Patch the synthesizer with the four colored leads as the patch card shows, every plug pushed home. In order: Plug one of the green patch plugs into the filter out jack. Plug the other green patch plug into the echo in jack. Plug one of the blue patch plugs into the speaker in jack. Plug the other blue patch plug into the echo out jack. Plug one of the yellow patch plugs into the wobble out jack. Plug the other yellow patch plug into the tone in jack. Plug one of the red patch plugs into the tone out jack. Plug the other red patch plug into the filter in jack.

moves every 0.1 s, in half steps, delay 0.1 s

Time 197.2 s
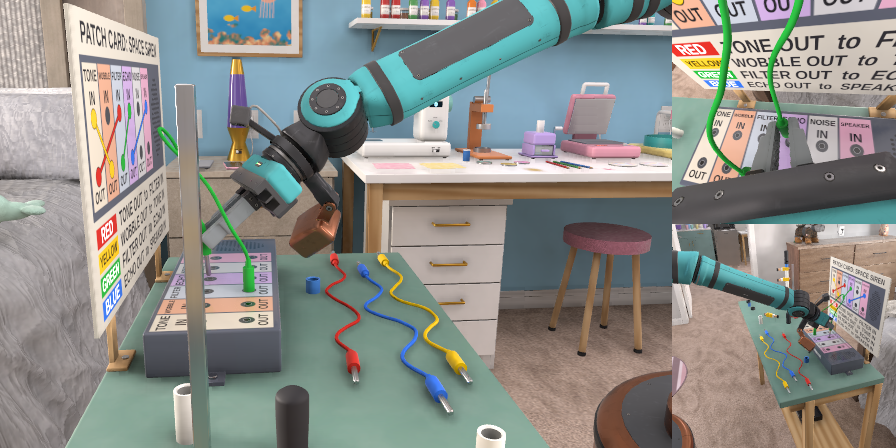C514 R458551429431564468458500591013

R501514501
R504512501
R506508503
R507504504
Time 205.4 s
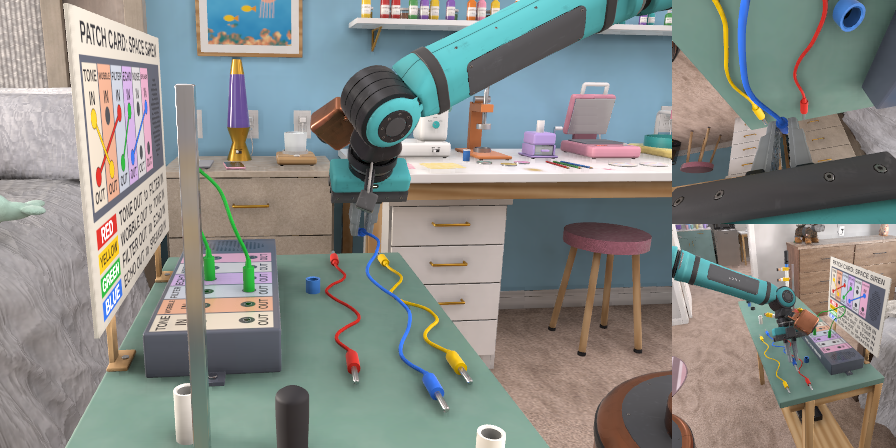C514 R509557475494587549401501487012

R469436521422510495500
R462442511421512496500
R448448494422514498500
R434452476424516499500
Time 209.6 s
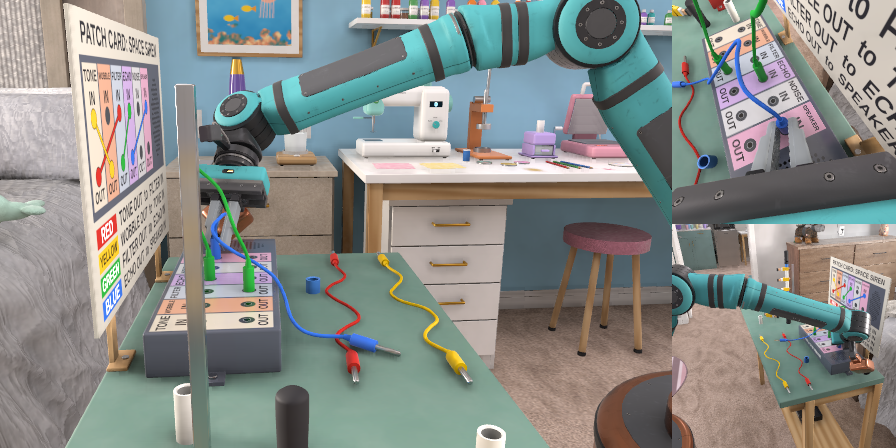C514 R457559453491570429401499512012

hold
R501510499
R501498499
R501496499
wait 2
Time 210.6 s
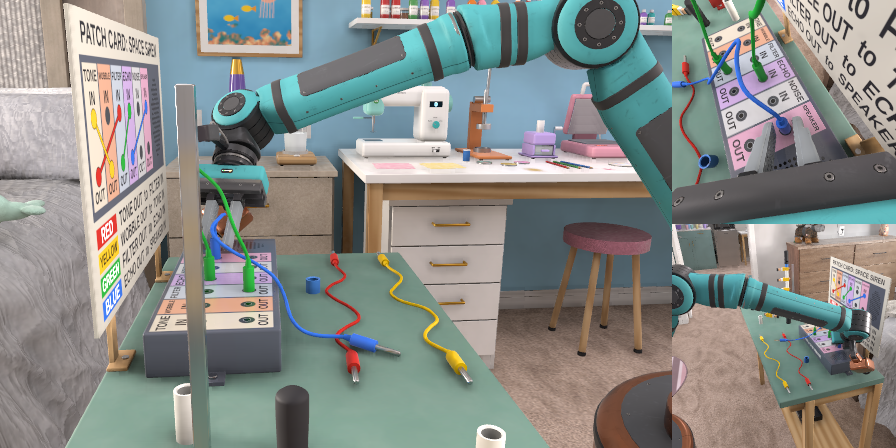C514 R457559453492571430401500512027

hold
R503488506503498500500
R505472521503494500500
R509446539506488500500
R517424558508480500500
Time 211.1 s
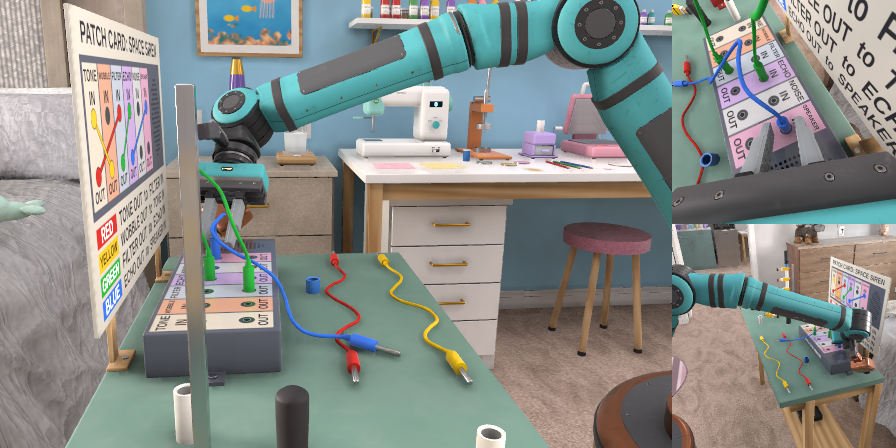C514 R457558454493572431401500511027

R529402569513468501500
R542386575516456501500
R561376575521442504500
R582374564526426505500
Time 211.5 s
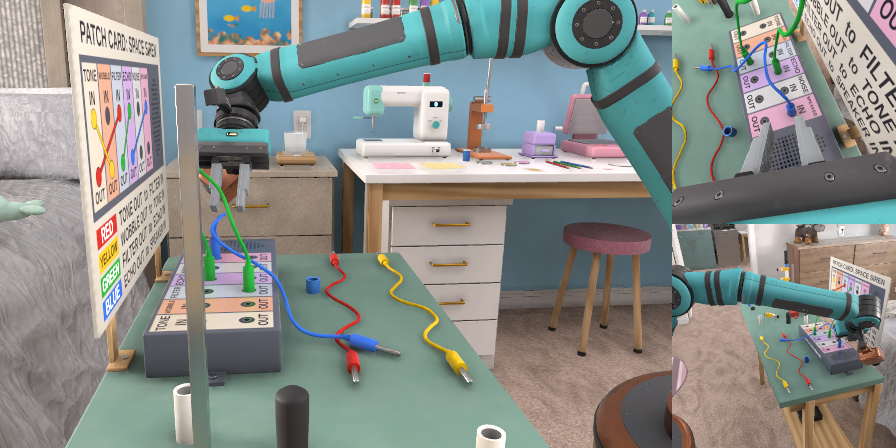C514 R460545463502575434400500496027

R604382547530412509500
R619394525534402513500
R626414501533396518500
R620432479529392522500
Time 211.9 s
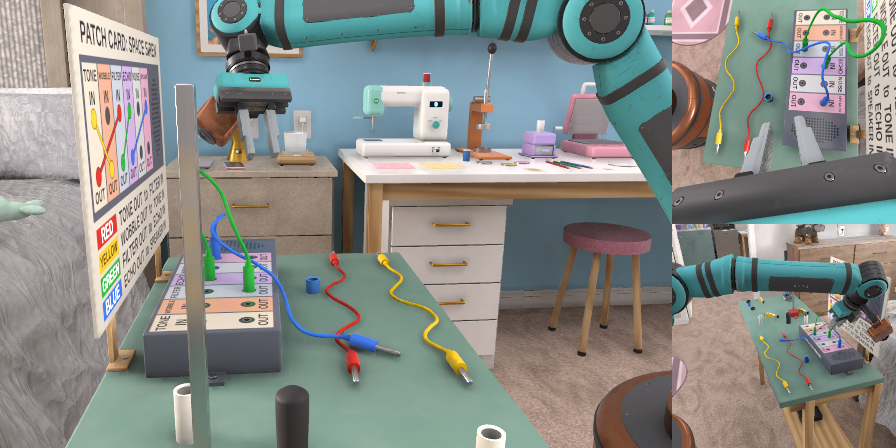C514 R474527472523585452411499455027

R607452461525390523500
R591468445519390526500
R573482432515390528500
R560494422509390528500
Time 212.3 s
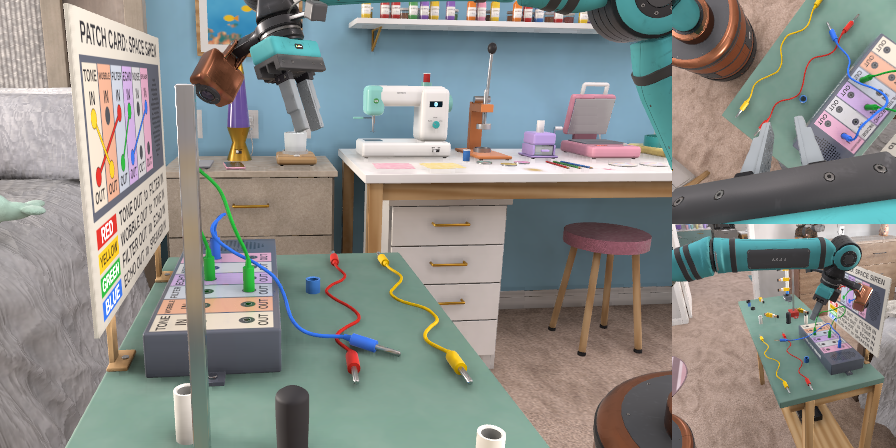C514 R492518467530594482451499413027

R549504411504388528500
R537514403499388527500
R530520396495388526500
R521526391491390524500
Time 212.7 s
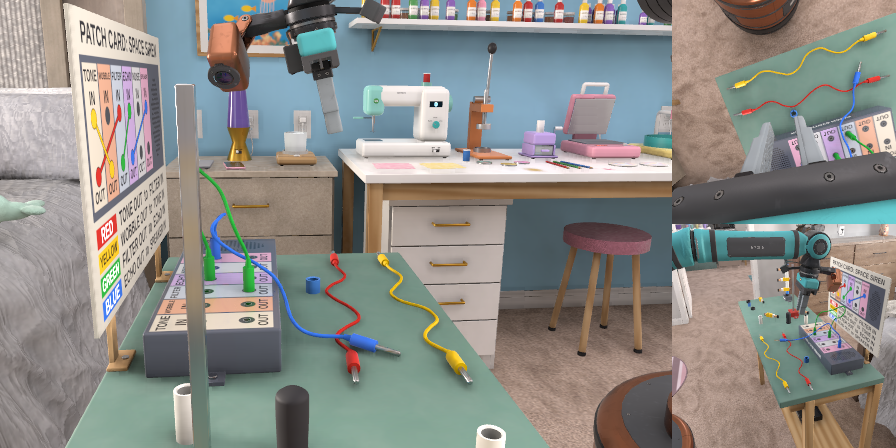C514 R500518454520598502511500401027

R517532386488390522500
R513536385485390519500
R511540387483390517500
R510540391481390515500
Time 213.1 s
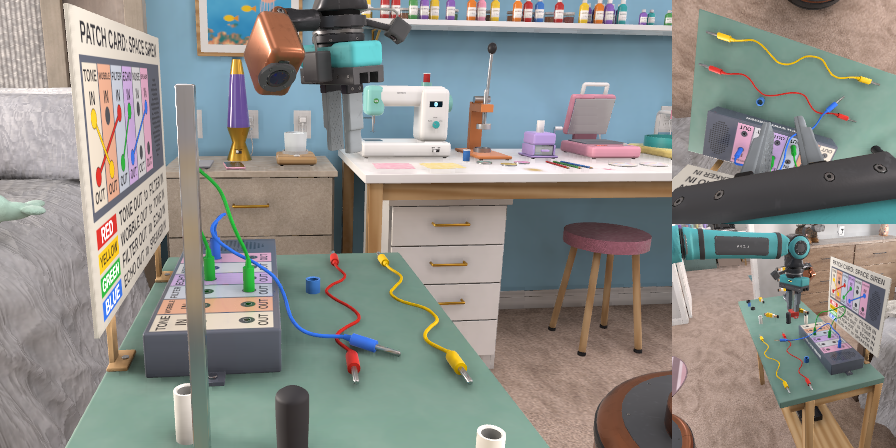C514 R503523436506600505566500425027

R510542399476388511500
R510544408475388506500
R511544416475388503500
R511546425475390501500
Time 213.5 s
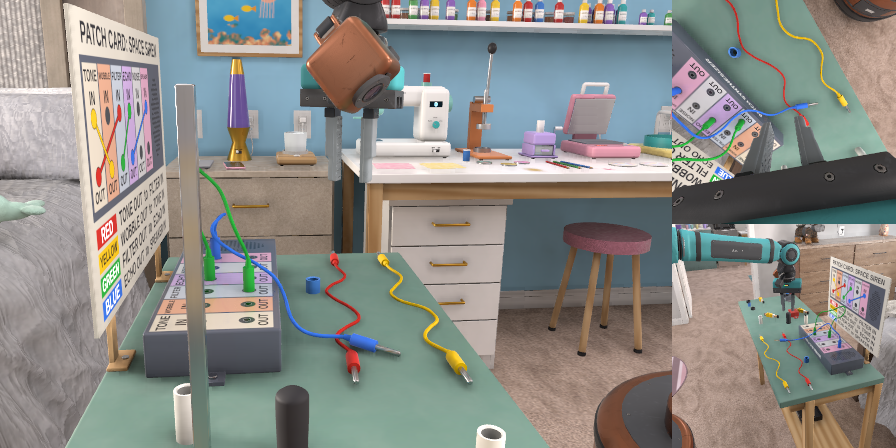C514 R504530420499600495597500477027

R511548436473390496500
R511548447474390492500
R512548462477390489500
R512550476478388485500
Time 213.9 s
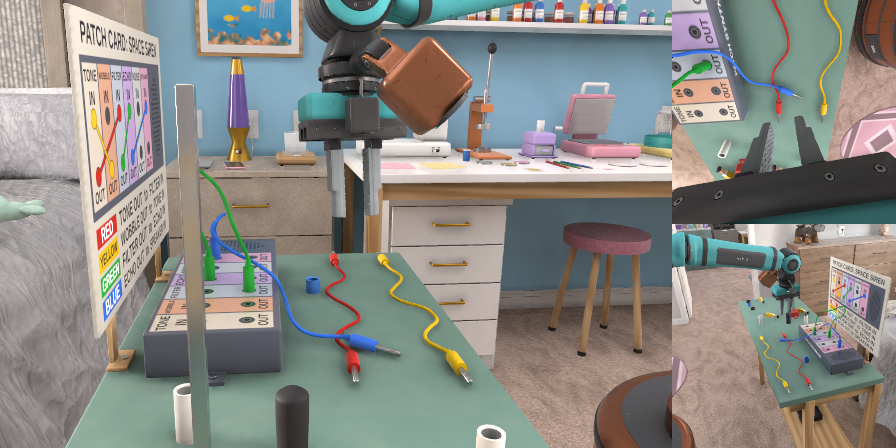C514 R506538409507598483593500537027

R512554487481388482500
R513558498484388479500
R511560503488392478500
R510564507491394478500
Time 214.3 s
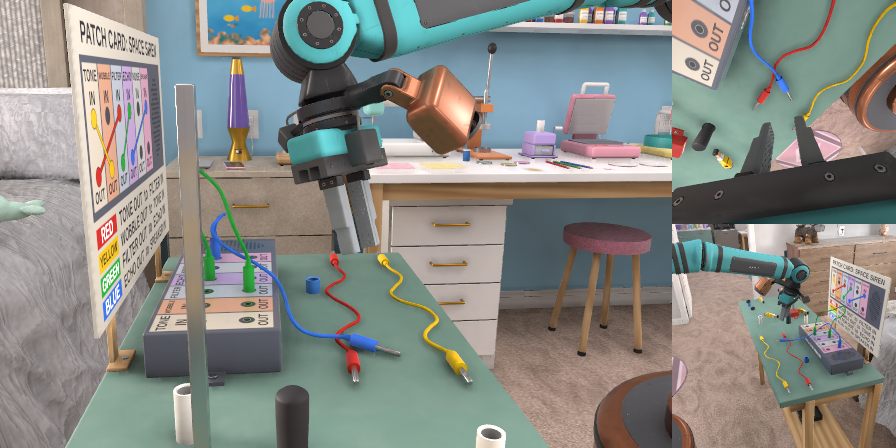C514 R507547405527595483555500584027

R509568508495406479500
R507570507497424483500
R506558506500448489500
R504536504
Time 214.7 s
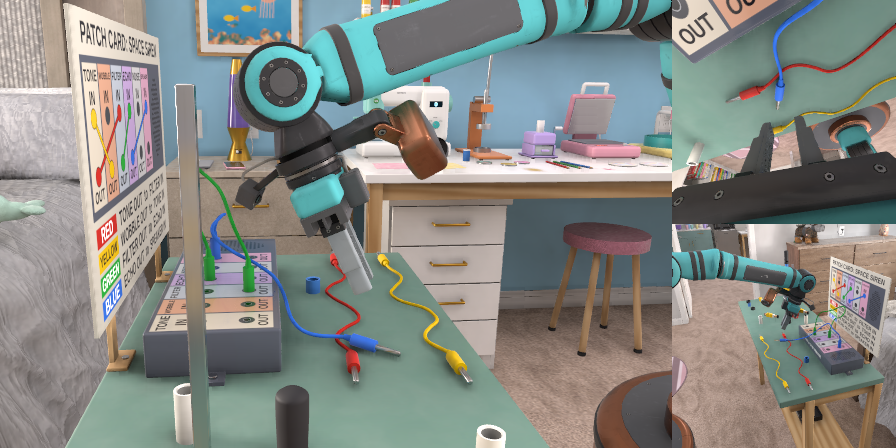C514 R508558406543590498505500600027

hold
R501502501501496499500
hold
hold
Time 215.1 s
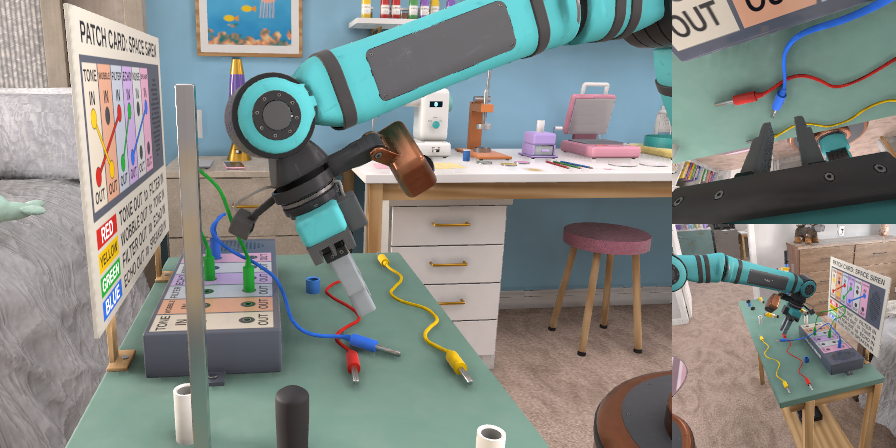C514 R509563406545589503492500600027

hold
R504514501499500501507
R504532501
R504548501499502504500
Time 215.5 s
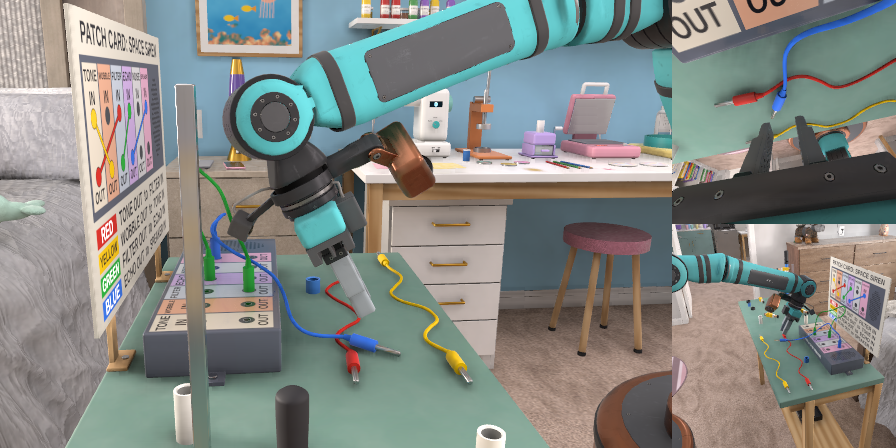C514 R508563406545589504492500600034

R501550501
R503544503
R503534503
R504520501
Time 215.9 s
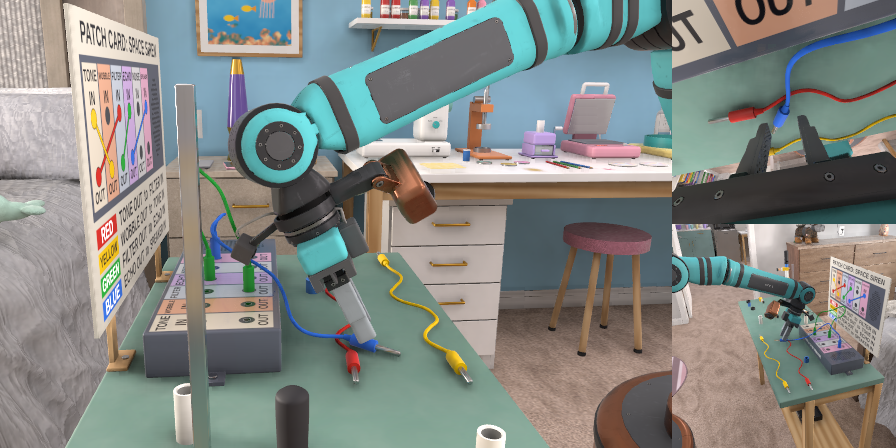C514 R509571406544590503493500600034

R503510500
hold
hold
hold
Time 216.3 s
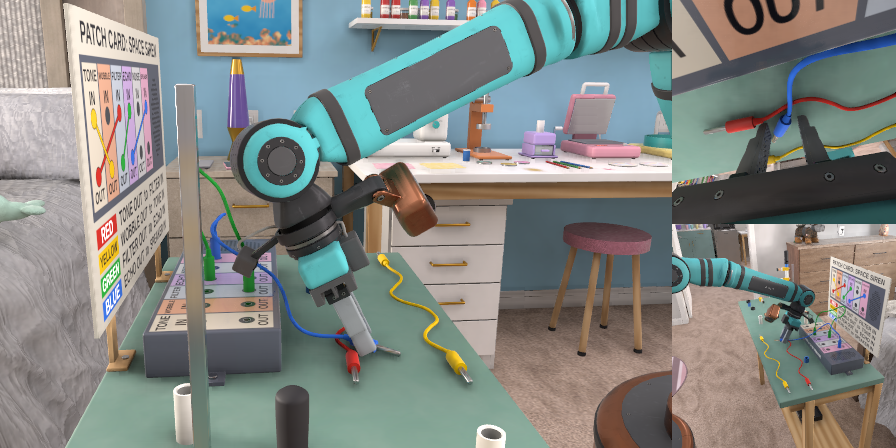C514 R509574406544590503493500600034

R501496501
hold
hold
R503496503
hold
hold
R501496501499500501466
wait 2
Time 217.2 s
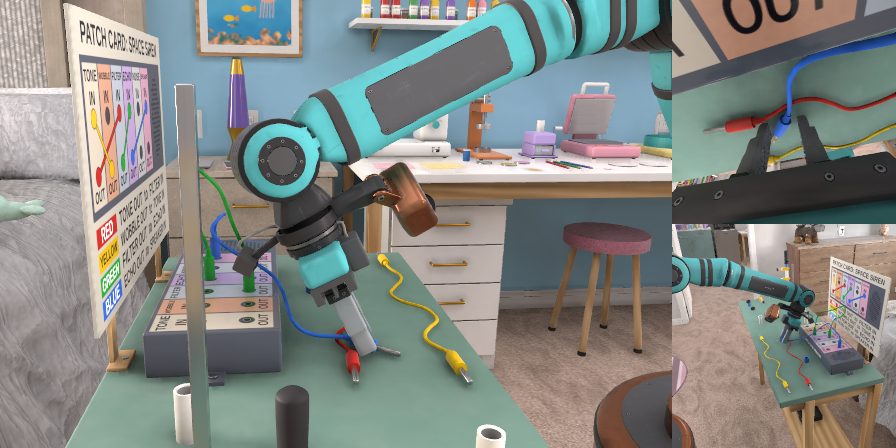C514 R509574406544590503493500600024

hold
R500484503500500503500
R500460503500500508500
R495424509500500520500
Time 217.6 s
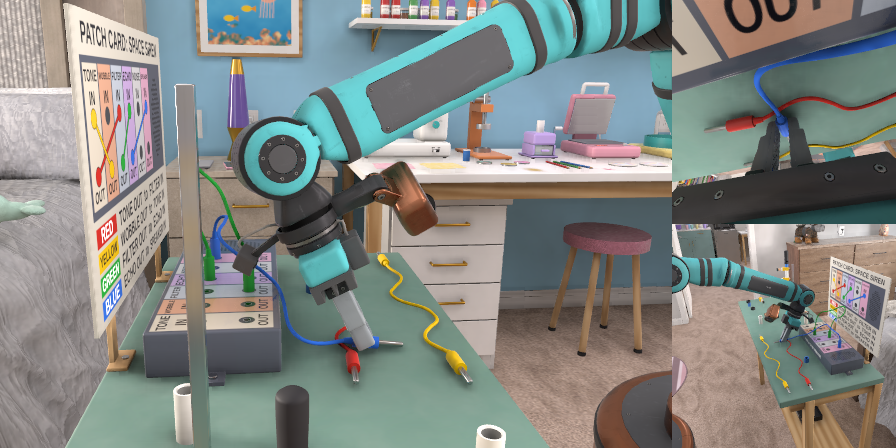C514 R509573406543590503493500600013

R489392514498500534500
R478374526497502550500
R466368536495502564500
R450374547495502575500
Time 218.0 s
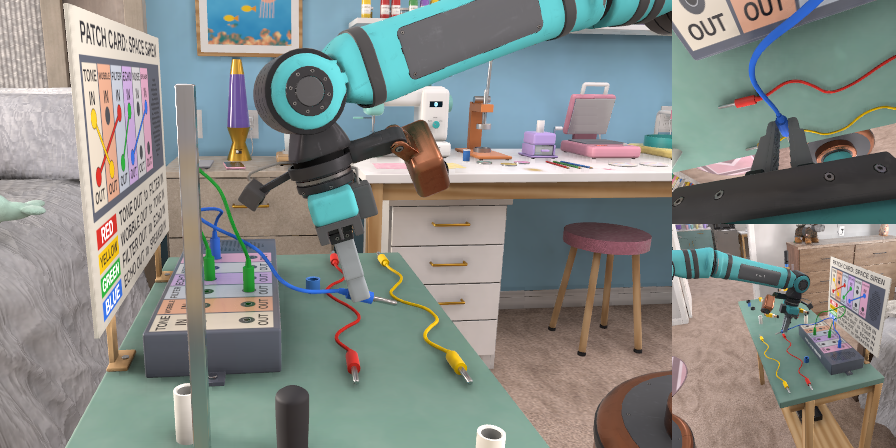C514 R506558409525597502493500600013

R435382554495502581500
R420390561496504585500
R403396568496506585500
R391406571496508585500
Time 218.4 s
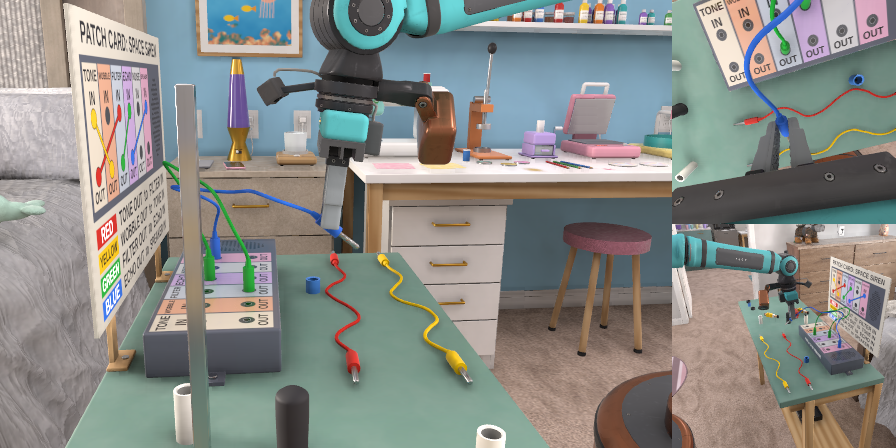C514 R496540417483599499495500600013

R387420569498508584500
R396444563499508579500
R416474550500508575500
R441504535500508566500
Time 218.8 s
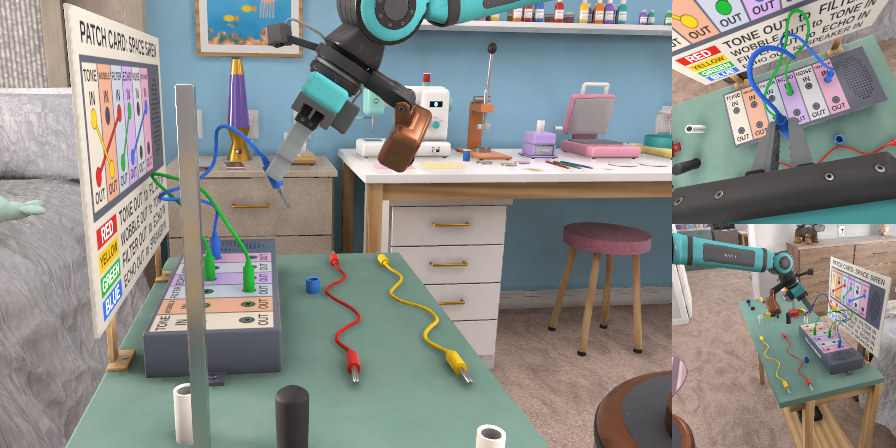C514 R479528427443582500499500600013

R465530522500506555500
R480548512500504544500
R492566506499502533500
R496580502501500523500
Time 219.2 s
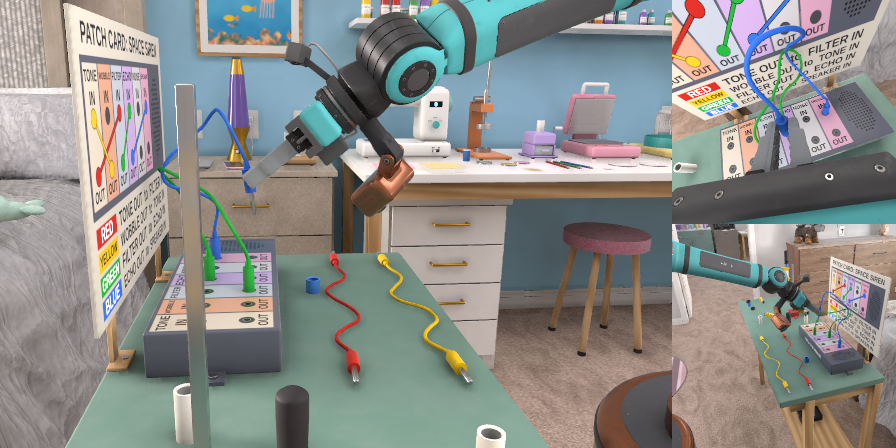C514 R472533431421561503503500600013

R499586501499500516500
R500580500
R501564501500500506500
R501538501
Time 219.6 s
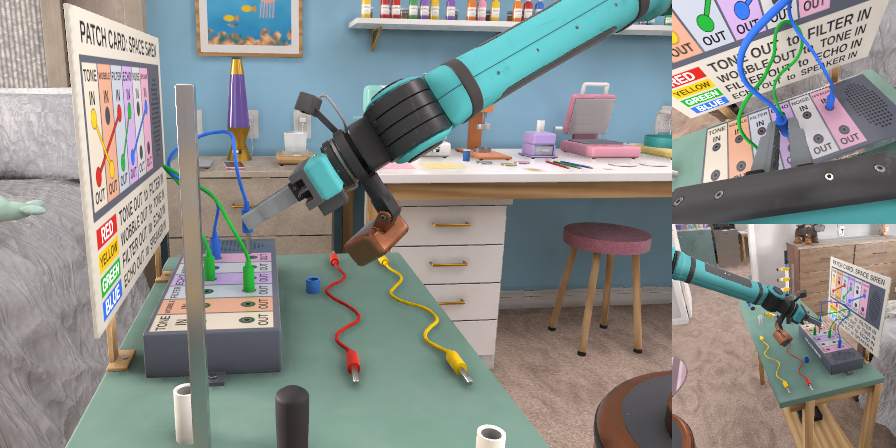C514 R472546431416554503503500600013

R503518503
hold
hold
hold
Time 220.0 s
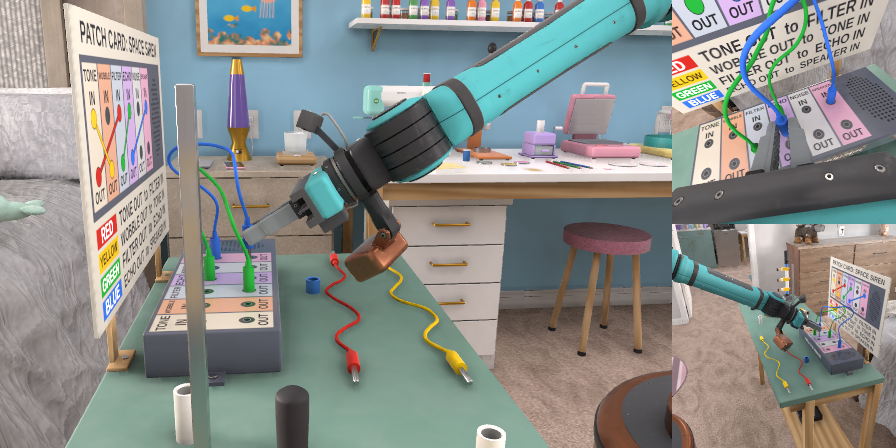C514 R472549431416554503503500600013

hold
hold
R501506501
R501514499
R501518499
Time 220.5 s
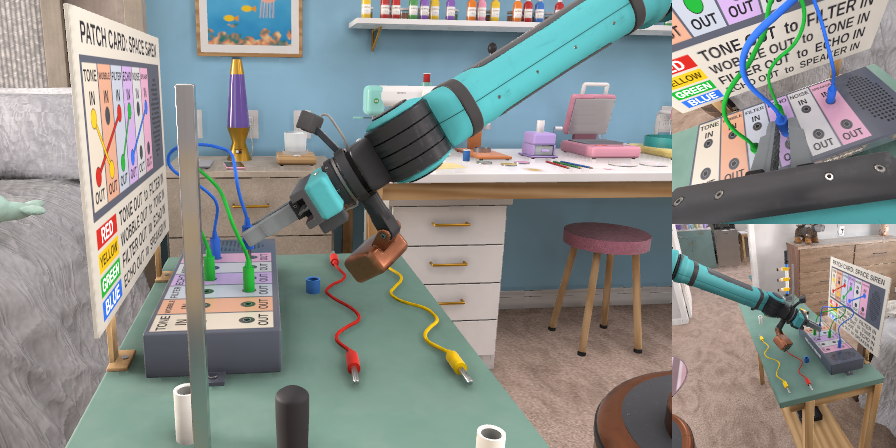C514 R472550431416554503503500600013

R500518500
R501516501
R503516503
R503514503
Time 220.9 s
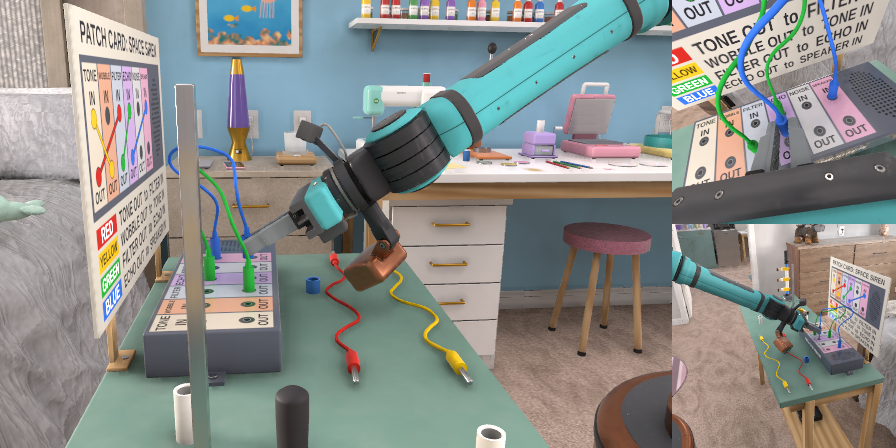C514 R472553431416553503503500600013

R501508501
hold
hold
hold
